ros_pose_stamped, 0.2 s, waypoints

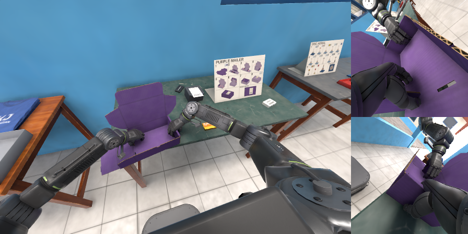R 501 -127 795, 2 5 -100, -9 99 5, 4, tips 13 34 103, 18 50 104, 3 52 104, -10 53 102, -23 55 91. L 512 90 799, 25 10 -96, -39 92 -1, 41, tips 12 -10 104, 17 -63 105, 4 -63 105, -10 -63 102, -23 -65 92. Base. Camera 126 -21 1373, 65 -19 -74, -27 -96 0
right_pose: {position: {x: 0.5013, y: -0.1272, z: 0.7955}, orientation: {x: -0.046, y: 0.999, z: 0.025, w: 0.011}}
right_gripper: {position: 0.0039}
right_thumb: {thumb_x: 0.0126, thumb_y: 0.0342, thumb_z: 0.1026}
right_index: {index_x: 0.0178, index_y: 0.0496, index_z: 0.1044}
right_middle: {middle_x: 0.0034, middle_y: 0.0517, middle_z: 0.1036}
right_ring: {ring_x: -0.0104, ring_y: 0.0530, ring_z: 0.1017}
right_little: {little_x: -0.0233, little_y: 0.0545, little_z: 0.0914}
left_pose: {position: {x: 0.5120, y: 0.0901, z: 0.7994}, orientation: {x: -0.199, y: 0.971, z: 0.023, w: 0.133}}
left_gripper: {position: 0.0406}
left_thumb: {thumb_x: 0.0123, thumb_y: -0.0099, thumb_z: 0.1041}
left_index: {index_x: 0.0174, index_y: -0.0630, index_z: 0.1052}
left_middle: {middle_x: 0.0038, middle_y: -0.0631, middle_z: 0.1050}
left_ring: {ring_x: -0.0103, ring_y: -0.0633, ring_z: 0.1022}
left_little: {little_x: -0.0234, little_y: -0.0651, little_z: 0.0919}
base: {forward: 0.0000, left: 0.0000, turn_left: 0.000}

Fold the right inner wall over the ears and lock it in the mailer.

right_pose: {position: {x: 0.5002, y: -0.1282, z: 0.7841}, orientation: {x: -0.043, y: 0.999, z: 0.025, w: 0.001}}
right_gripper: {position: 0.0003}
right_thumb: {thumb_x: 0.0176, thumb_y: 0.0628, thumb_z: 0.0857}
right_index: {index_x: 0.0167, index_y: 0.0338, index_z: 0.0973}
right_middle: {middle_x: 0.0037, middle_y: 0.0468, middle_z: 0.1013}
right_ring: {ring_x: -0.0102, ring_y: 0.0494, ring_z: 0.1007}
right_little: {little_x: -0.0234, little_y: 0.0531, little_z: 0.0909}
left_pose: {position: {x: 0.5130, y: 0.0903, z: 0.8177}, orientation: {x: -0.199, y: 0.971, z: 0.024, w: 0.133}}
left_gripper: {position: 0.0192}
left_thumb: {thumb_x: 0.0143, thumb_y: -0.0309, thumb_z: 0.1011}
left_index: {index_x: 0.0174, index_y: -0.0510, index_z: 0.1032}
left_middle: {middle_x: 0.0038, middle_y: -0.0551, middle_z: 0.1040}
left_ring: {ring_x: -0.0103, ring_y: -0.0583, ring_z: 0.1022}
left_little: {little_x: -0.0234, little_y: -0.0591, little_z: 0.0919}
base: {forward: 0.0002, left: 0.0000, turn_left: 0.000}
